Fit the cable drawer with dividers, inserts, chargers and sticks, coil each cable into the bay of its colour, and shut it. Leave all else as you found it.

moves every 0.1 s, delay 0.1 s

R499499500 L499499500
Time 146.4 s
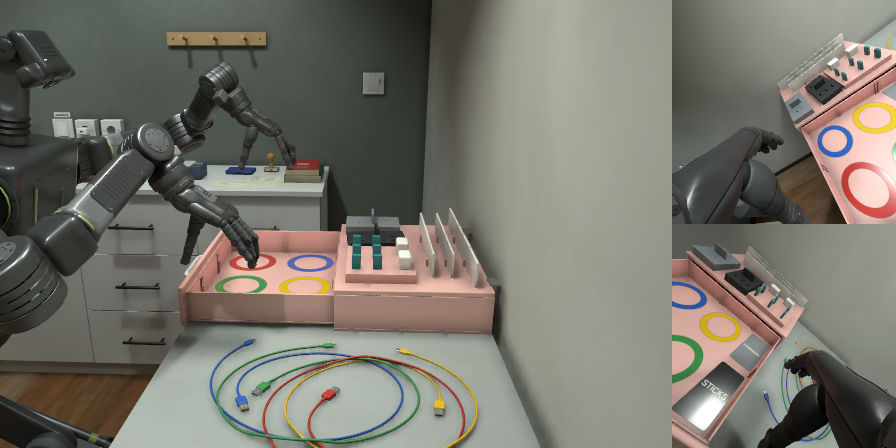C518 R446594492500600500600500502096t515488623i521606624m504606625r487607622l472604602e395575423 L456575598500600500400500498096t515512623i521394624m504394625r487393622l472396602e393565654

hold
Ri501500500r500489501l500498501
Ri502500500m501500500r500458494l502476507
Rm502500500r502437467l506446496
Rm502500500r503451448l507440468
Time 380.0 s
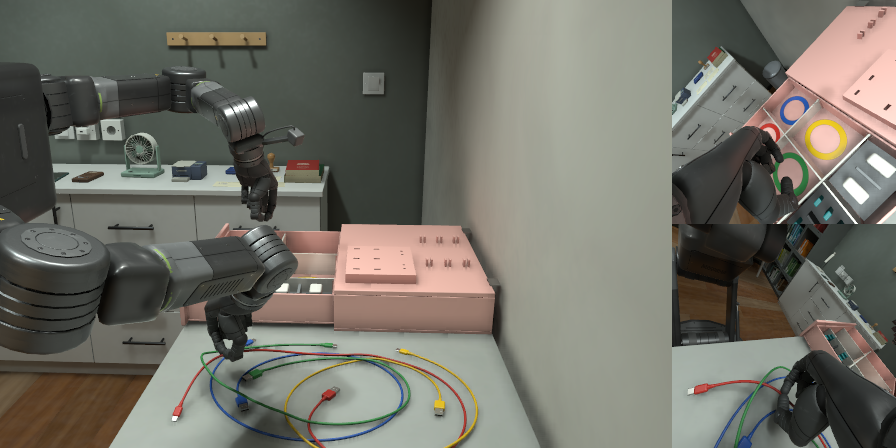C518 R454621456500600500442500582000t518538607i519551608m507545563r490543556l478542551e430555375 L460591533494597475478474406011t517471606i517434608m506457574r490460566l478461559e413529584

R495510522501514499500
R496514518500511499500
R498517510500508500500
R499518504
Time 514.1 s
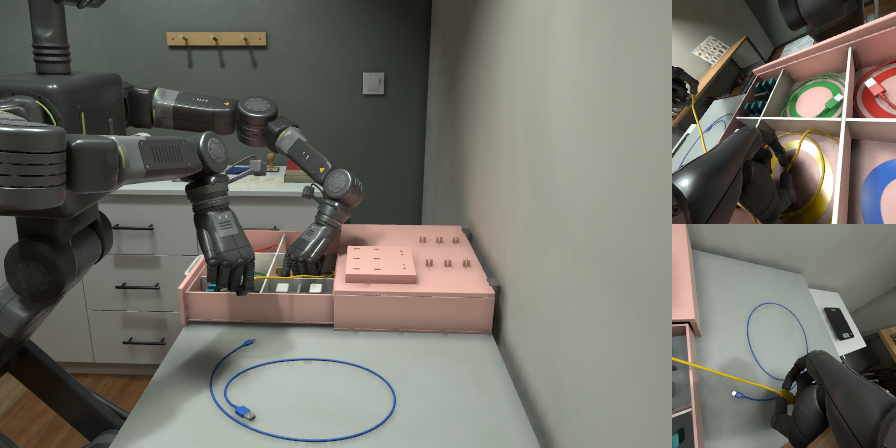C518 R454600474484597521560526424004t519533607i518559609m507545563r490543555l478542551e407535415 L481627537503600505575495565002t519466606i522442609m506455563r490457556l478458551e451549598

Lt499508500i499490499m500501505r500501502l500501501
Lt498507501i497491499m500500506r500502506l501502505
Lt499504500m500500506r500502504l500502504
Lt499501500i498499500m500500506r500503504l501501506
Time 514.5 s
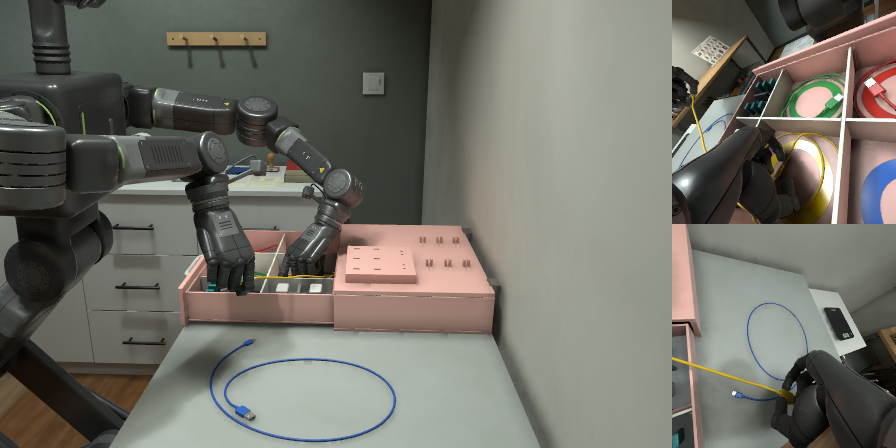C518 R454600474484597521560526424004t519533607i518559609m507545563r490543555l478542551e407535415 L481627537503600505575495565014t518473607i520433608m506456568r490459560l478460554e451549598

Li498500500m500501505r500502504
Ll501501504
L499495501501500499500
L499488501502500498500r500499502l500500501
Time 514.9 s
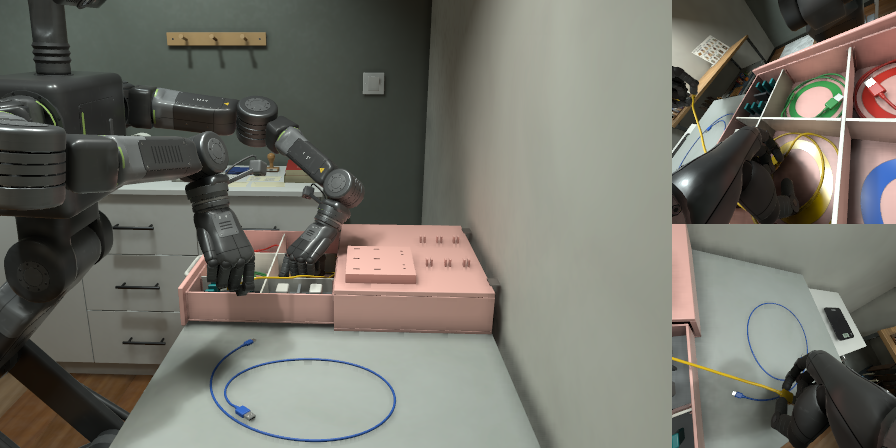C518 R454600474484597521560526424004t519533607i518559609m507545563r490543555l478542551e407535415 L481627537503600505575495565014t517474606i518432608m506457574r490461564l479461559e451549598

R499499503500503500500 L499476502503500496500
R499498506500507500500e509496507 L498464504504501494500
R500497511500513500500 L499459511504503492500
R500496517499520500500 L499461522504507493500
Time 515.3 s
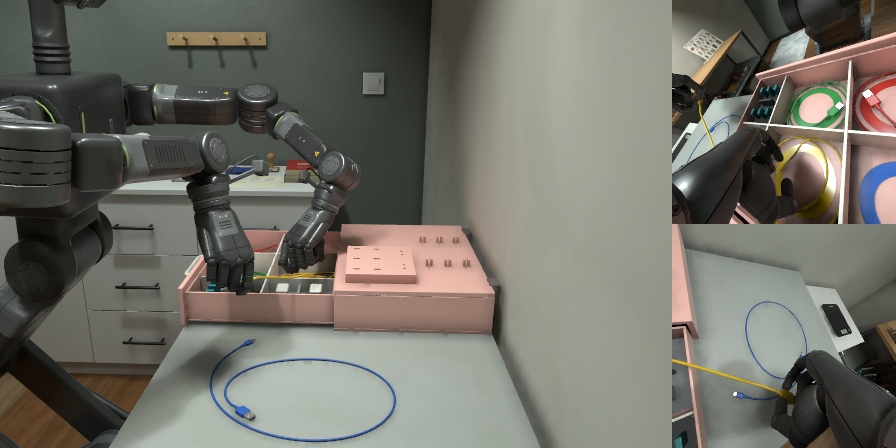C518 R454600475486597522553526419004t519533607i518559609m507545563r490543555l478542551e410534417 L481615539511599510576485564014t517474606i517432608m506457574r490460566l479461560e451538603

R500496521499526500500 L500468535503511494500
R500496524500529500500 L500475545503515496500
R500496524500531500500 L500481551503518497500
R500496525500531501500e526494527 L499484552502519497500
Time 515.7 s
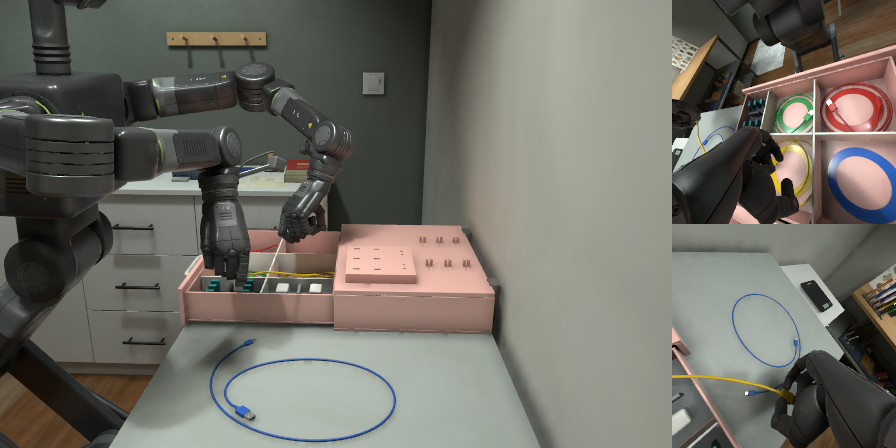C518 R455599483494597525524526407004t519533607i518559609m507545563r490543555l478542551e418534424 L482605552519598511583478551014t517474606i517432608m506457574r490460566l479461560e450530611

R500497524500531501500e524489528 L496486549501520497500
R500496524500531500500e521483528 L491490543501522499500
R501496525500532500500e520484530 L486494536501526500500
R502496527500532500500 L481498530501529501500
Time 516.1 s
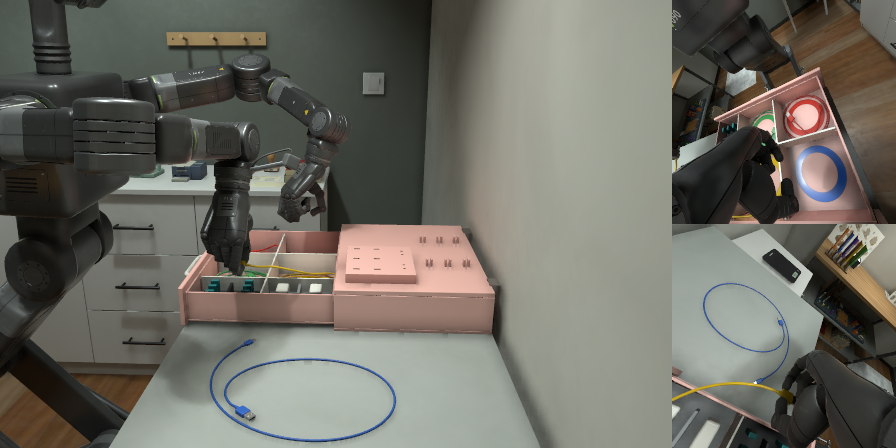C518 R456598492504597525483526405004t519533607i518559609m507545563r490543555l478542551e428531434 L480601570525597506594475524014t517474606i517432608m506457574r490460566l479461560e445525624

R504497531500531501500 L478500526501531501500
R506499536500531502500 L476502524501531502500
R509499542500530503500 L476502523501531502500e491494515
R511500547501530503500 L476502523501531502500
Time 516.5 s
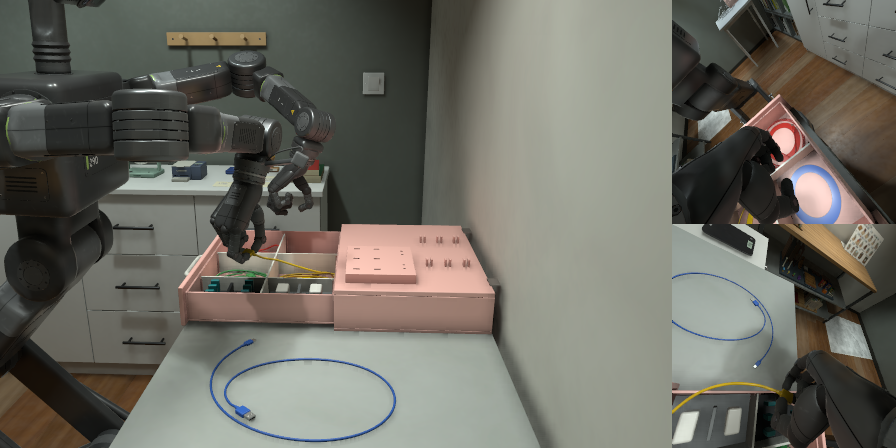C518 R459598507513597520441524423004t519533607i518559609m507545563r490543555l478542551e438530450 L471601582523597495595476479014t517474606i517432608m506457574r490460566l479461560e441523633

R512500549502530503500 L477501523501530502500
R513500549503530503500 L478501522501529502500
R513501549503530503500 L481501518501524501500
R514501549504530503500 L486500512501518501500
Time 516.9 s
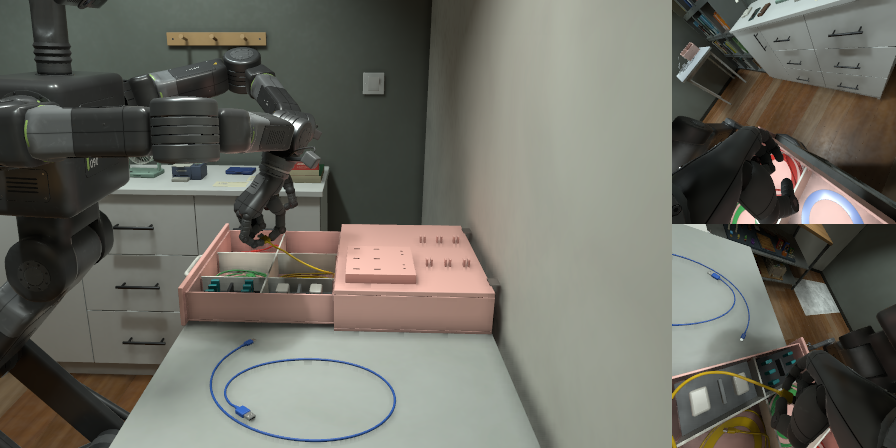C518 R465598527516597517414522455004t519533607i518559609m507545563r490543555l478542551e444534467 L462602590518598488580478444014t517474606i517432608m506457574r490460566l479461560e437522640

R514503549504528504500 L491499507501511501500
R515505549506526504500
R515509549509523504500
R515512549511521504500
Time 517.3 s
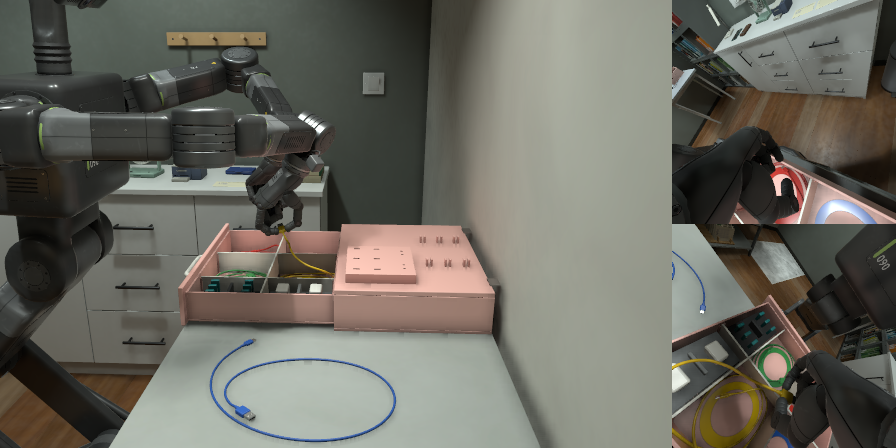C518 R470600544516597517403518486004t519533607i518559609m507545563r490543555l478542551e445538478 L460602592516598487574479436014t517474606i517432608m506457574r490460566l479461560e436521641

R515514549513520504500
R516515550514519504500
R517516549514519503500 L499499499
R516516548514519502500
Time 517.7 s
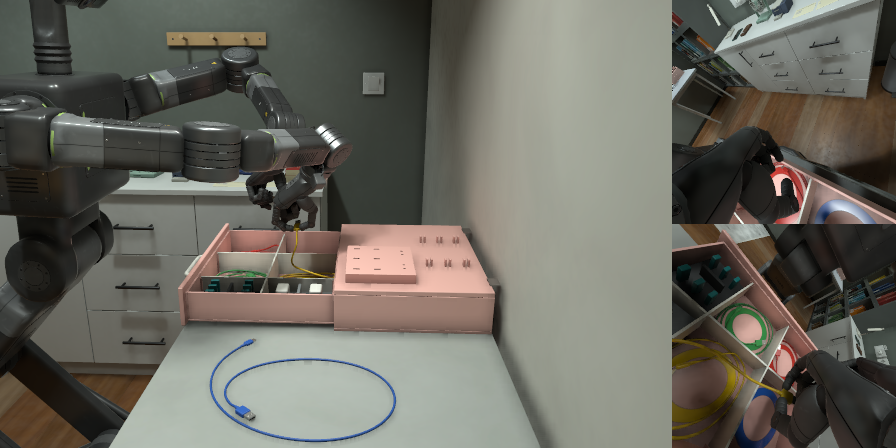C518 R478607568516594530402510520004t519533607i518559609m507545563r490543555l478542551e444548496 L460602592516598487574479436014t517474606i517432608m506457574r490460566l479461560e436521641

R513514538512520500500
R510512521510520500500
R506508495506519500500
R502504469501518501500
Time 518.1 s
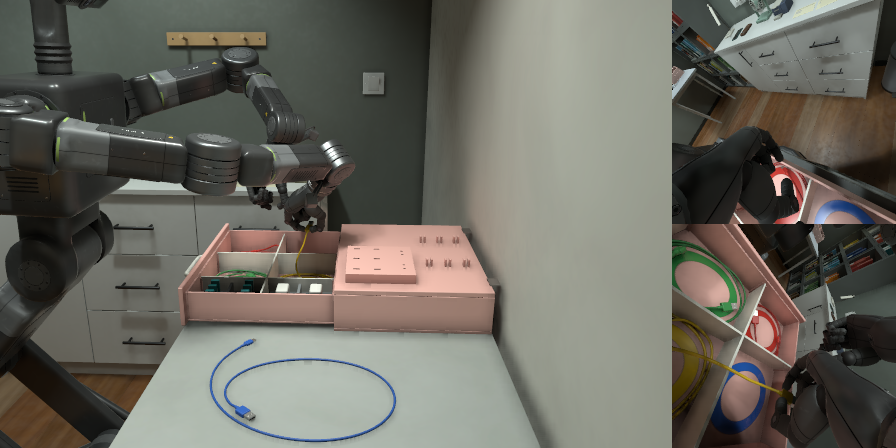C518 R482611578522591536410505543004t519533607i518559609m507545563r490543555l478542551e443553500 L460602592516598487574479436014t517474606i517432608m506457574r490460566l479461560e436521641

R498501452498517502500
R496501445496517503500
R496504446495518504500
R497507452494519505500
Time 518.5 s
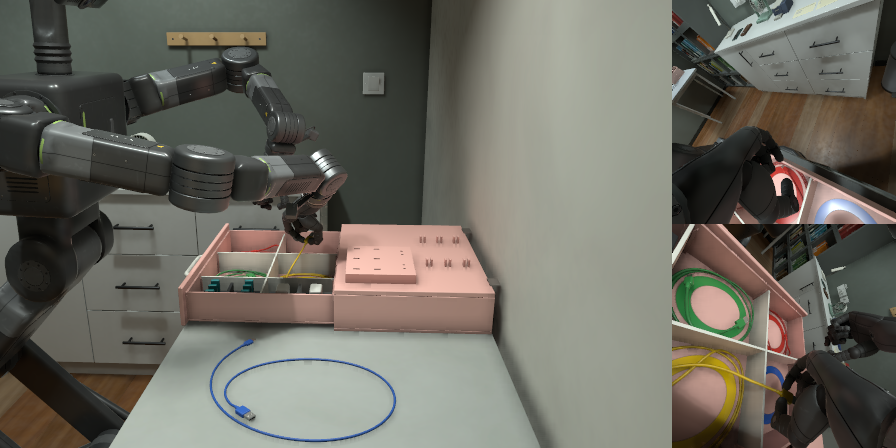C518 R482613560527592527423504563004t519533607i518559609m507545563r490543555l478542551e444554477 L460602592516598487574479436014t517474606i517432608m506457574r490460566l479461560e436521641

R499513461493519507500
R501518472491518510500
R502522483488515513500
R502523491487511516500
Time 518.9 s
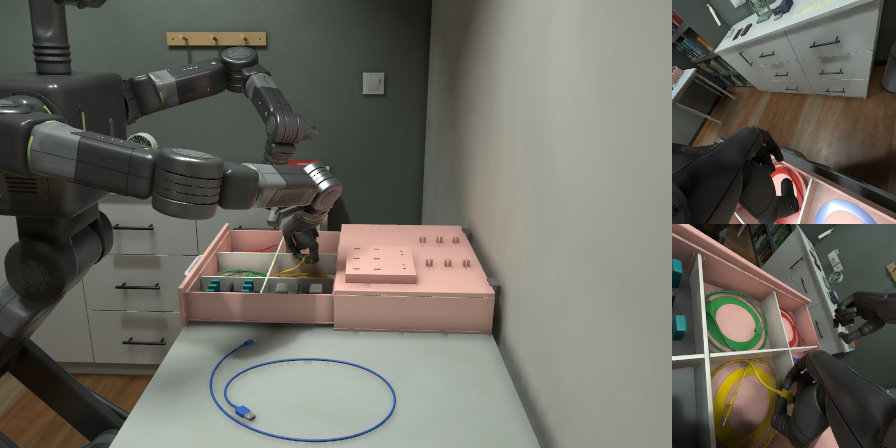C518 R482619546522597511441504580004t519533607i518559609m507545563r490543555l478542551e442553464 L460602592516598487574479436014t517474606i517432608m506457574r490460566l479461560e436521641

R501519497488508516500
R500513499492505513500
R499507500495503508500
R499503499
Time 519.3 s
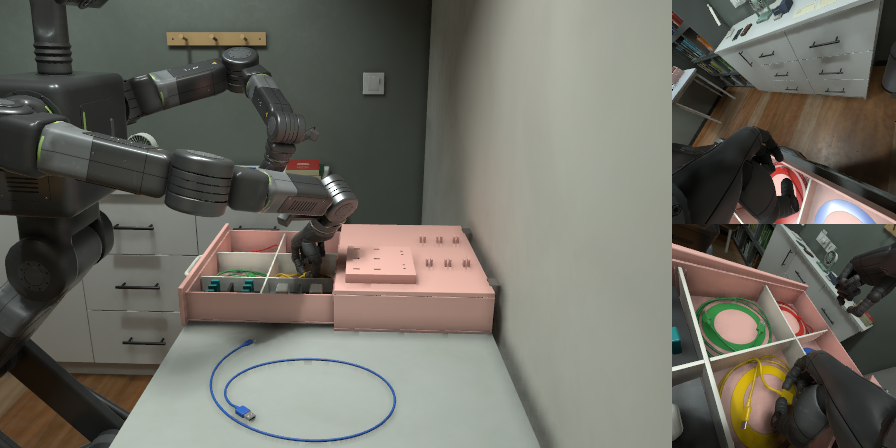C518 R482626544502600496448505586004t519533607i518559609m507545563r490543555l478542551e443555475 L461603592516598487574479436014t517474606i517432608m506457574r490460566l479461560e436521641

hold
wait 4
L499499499
R499499498 L500499498
hold
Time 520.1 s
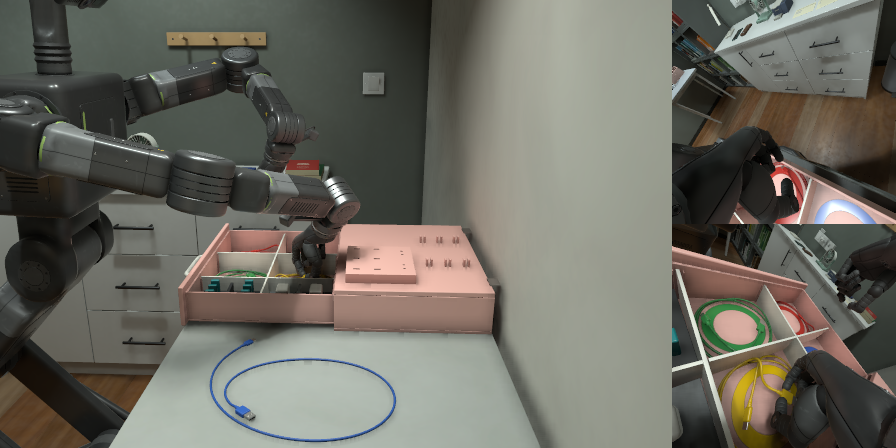C518 R482627544500600494449505586004t519533607i518559609m507545563r490543555l478542551e443556477 L460602592516598487574479436014t517474606i517432608m506457574r490460566l479461560e436521641

hold
hold
Rt500515492i503485490
Rt500505498i501494497
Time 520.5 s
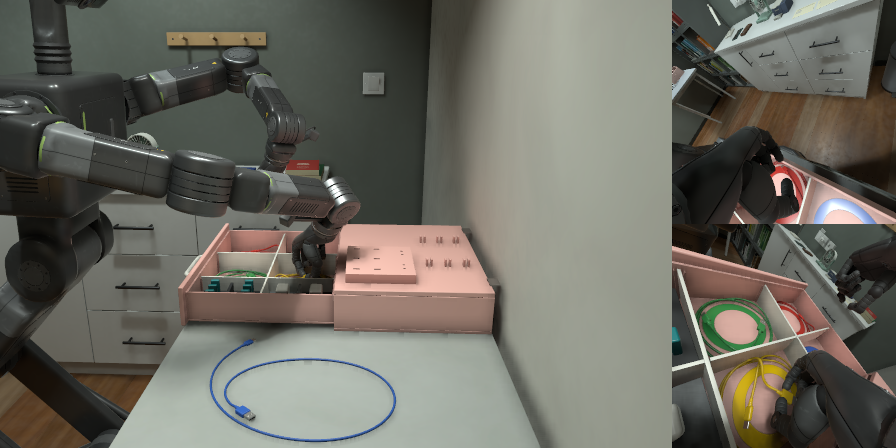C518 R482627543501600494449505586004t519533607i518559609m507545563r490543555l478542551e443556477 L461603592516598487574479436014t517474606i517432608m506457574r490460566l479461560e436521641

Rt500499500i500501500
Rt500498500
Rt500498500i499502500
Rt500497500i499502500
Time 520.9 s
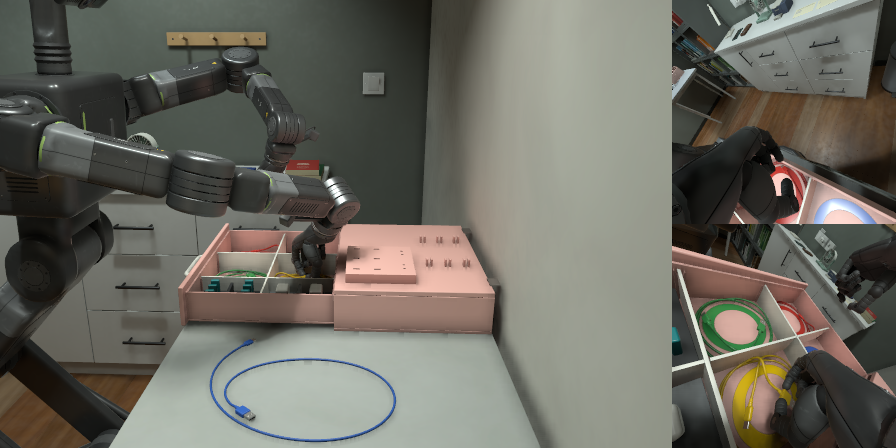C518 R482627543501600494449505586007t519531607i518560609m507545563r490543555l478542551e443556477 L461603592516598487574479436014t517474606i517432608m506457574r490460566l479461560e436521641

Rt500495500i499506499m500499502r500499502l500499501
Rt499498500m500499505l500500503
Ri500503499m500498507r500499505l500499504
Rm500499507l501497504
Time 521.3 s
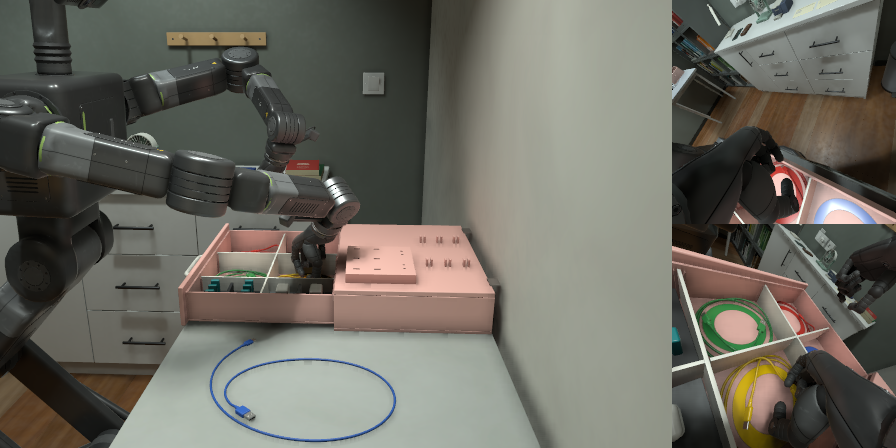C518 R482627543501600494449505586012t518528607i517566608m507544568r490542558l478541554e443556477 L461603592516598487574479436014t517474606i517432608m506457574r490460566l479461560e436521641

Rm500500506r500499506l501498505
Rr500499505
R499497499r500499503
R499492499499500499500r500500502l500500501
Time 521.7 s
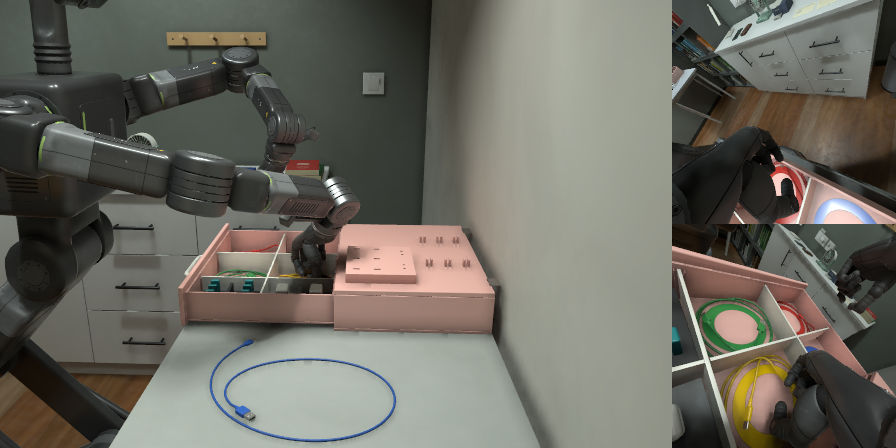C518 R482627543501600494449505586012t518528607i518566608m507543573r490540564l478539558e443556477 L461603592516598487574479436014t517474606i517432608m506457574r490460566l479461560e436521641

R499484499498500498500m500500501
R499472498496499496500
R498465495494497495500 L498499498
R496464488494492495500l501500501 L498499492
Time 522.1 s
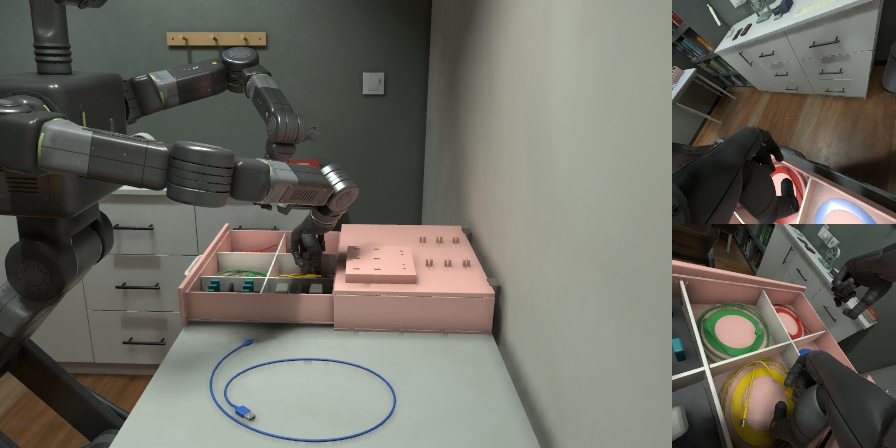C518 R482620543504599491448510585012t518528607i518566608m507543574r490541566l478539559e444552475 L461603592516598487574479436014t517474606i517432608m506457574r490460566l479461560e436521641

R493470478496486496500 L498498484
R492480465498479497500 L498498471
R490488456499474499500 L497498459e517498469
R489493451499471500500 L497499450e520499460
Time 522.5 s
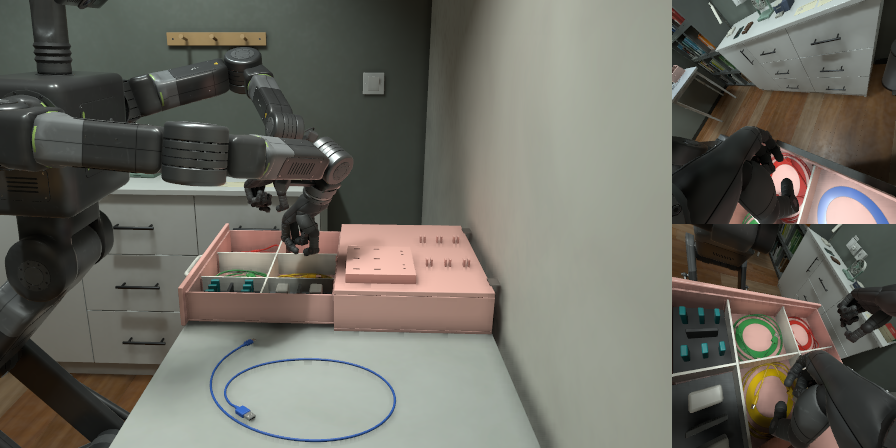C518 R480609533512598487432518571012t518528607i518566608m507543574r490541566l479539560e444543469 L460602584516598487574479436014t517474606i517432608m506457574r490460566l479461560e439521637

R489494451499470500500 L497498446e519500457
R488495451500470500500 L497498445499500500500e517502456
R488496451500470500500 L496499445
R488494450499470500500 L496499445
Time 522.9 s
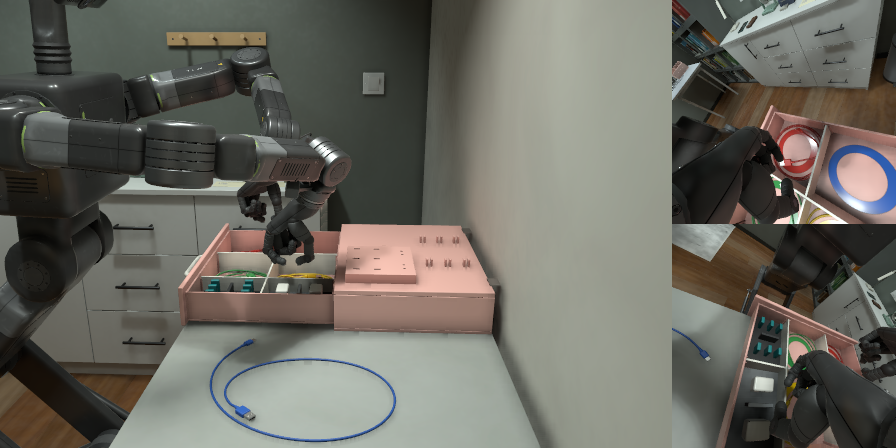C518 R476608514517598493410518539012t518528607i518566608m507543574r490541566l479539560e441541458 L459602563516598487574479436014t517474606i517432608m506457574r490460566l479461560e446521620

R488494450499469500500 L496499445
R489495451499470500500 L497499445
R489495451500470500500 L497499446
R489495452500470500500 L496498450
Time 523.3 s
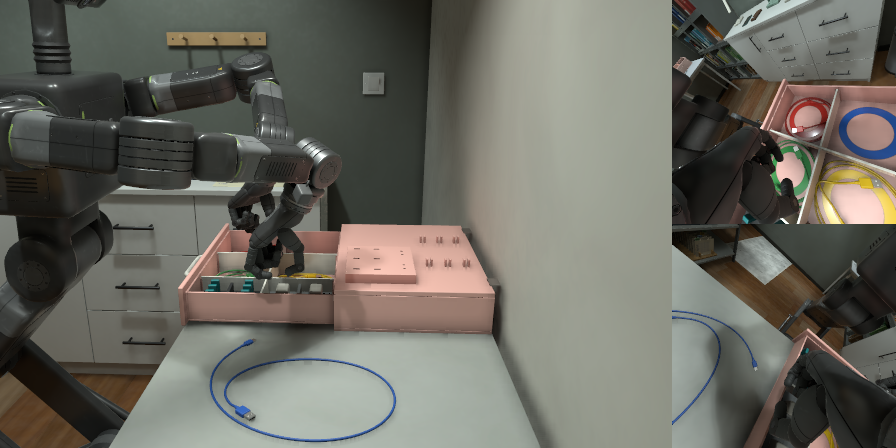C518 R471606495519598500402519499012t518528607i518566608m507543574r490541566l479539560e436538447 L458602541516598487574480436014t517474606i517432608m506457574r490460566l479461560e450524601

R489495452500470500500 L496498455
R489495452499470499500 L497499466e499514470
R489494453499471499500 L498499478e500518482
R489494455500471500500 L499500490e501516491
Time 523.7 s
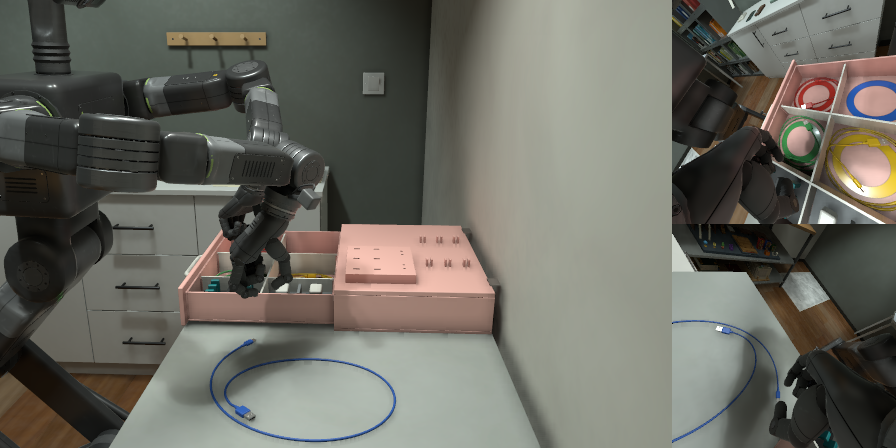C518 R467604473518598509413520455012t518528607i518566608m507543574r490541566l479539560e426535431 L457602524515598487574480436014t517474606i517432608m506457574r490460566l479461560e450530583

R490495459500474500500 L500499497
R493496468500480500500
R495497478499486500500
R497497490499493500500
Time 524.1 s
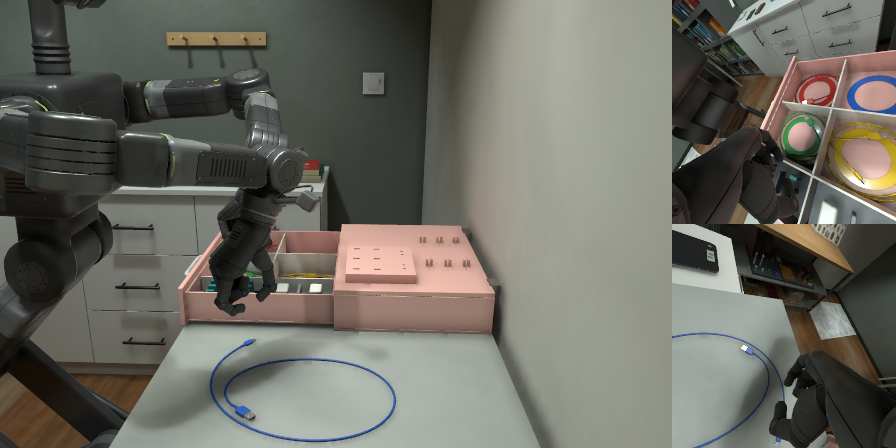C518 R464603460515598515428521434012t518528607i518566608m507543574r490541566l479539560e419534424 L457602523516598486574479436014t517474606i517432608m506457574r490460566l479461560e450531582

hold
R499499501500500500500
hold
hold
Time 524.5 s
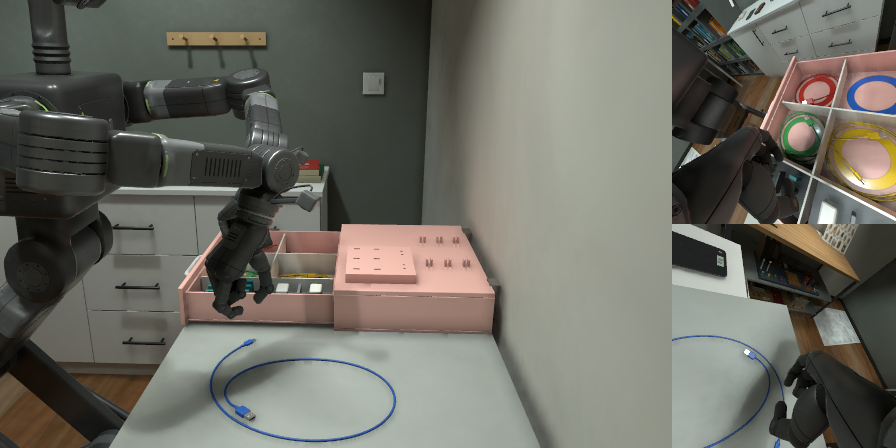C518 R463602459514598515431520431012t518528607i518566608m507543574r490541566l479539560e417533422 L457602523516598486574479436014t517474606i517432608m506457574r490460566l479461560e450531582

hold
hold
R499498502 L499499502
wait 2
R500499502 L499499502
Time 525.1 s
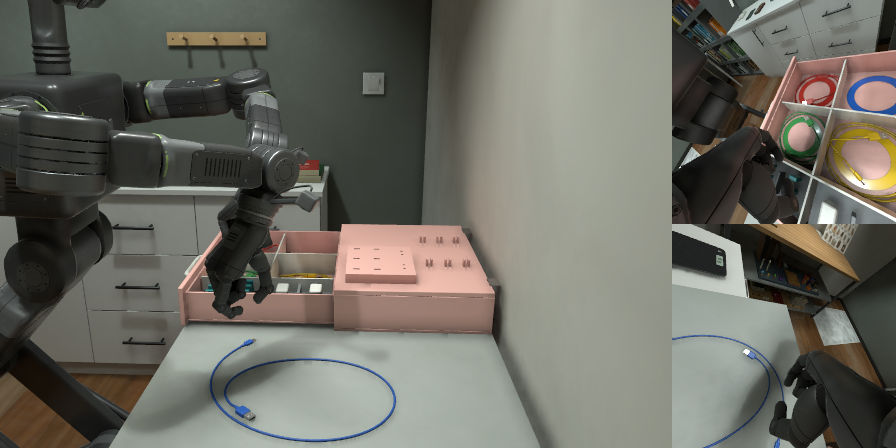C518 R463602459514598515431520431012t518528607i518566608m507543574r490541566l479539560e417533422 L457602523516598486574479436014t517474606i517432608m506457574r490460566l479461560e450531583

hold
R499499501
B500497500
B500488500
B501476500
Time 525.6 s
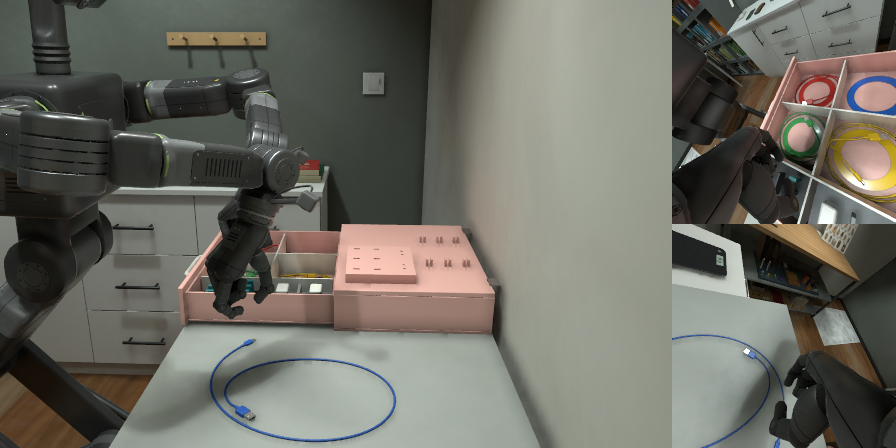C518 R463602459514598515431520431012t518528607i518566608m507543574r490541566l479539560e417533422 L457602523516598486574479436014t517474606i517432608m506457574r490460566l479461560e450531583

B501464500
L499499495 B501454500
B501449500
B501447500
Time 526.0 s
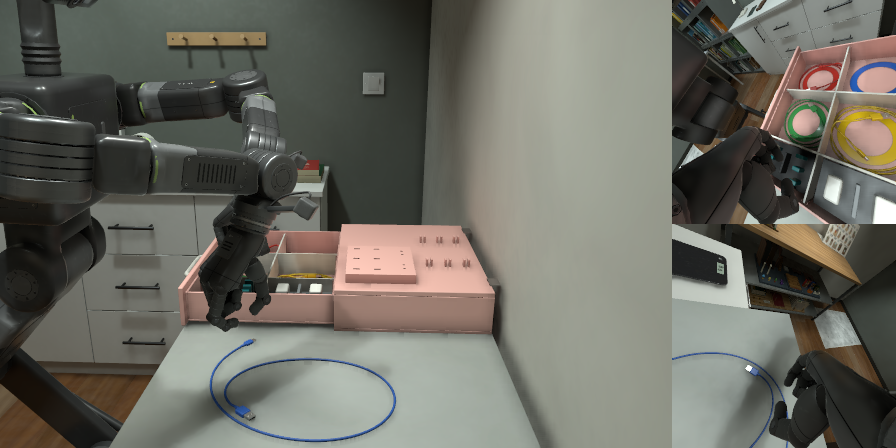C518 R463602445514598514431520431012t518528607i518566608m507543574r490541566l479539560e416533408 L457602510516598486574479436014t517474606i517432608m506457574r490460566l479461560e450531568

B501450500
B501455500
B501465501
B501476501
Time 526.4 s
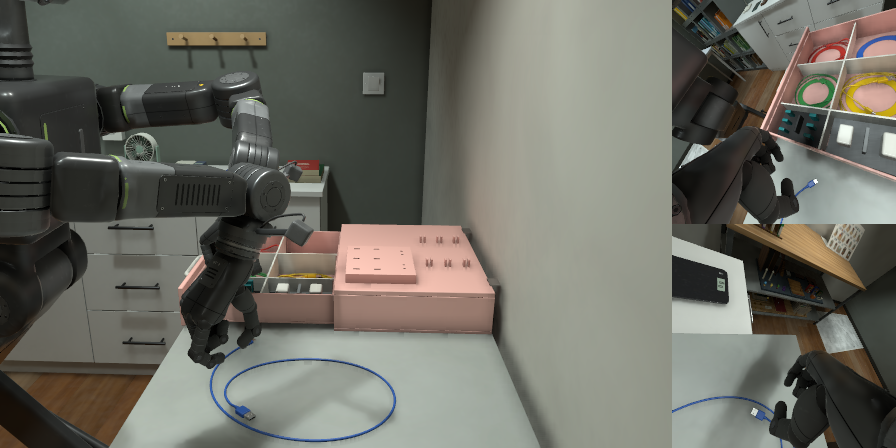C518 R462603423514598515431521431012t518528607i518566608m507543574r490541566l479539560e416533387 L456602487516598487574479436014t517474606i517432608m506457574r490460566l479461560e449531547

B500489500
hold
hold
hold
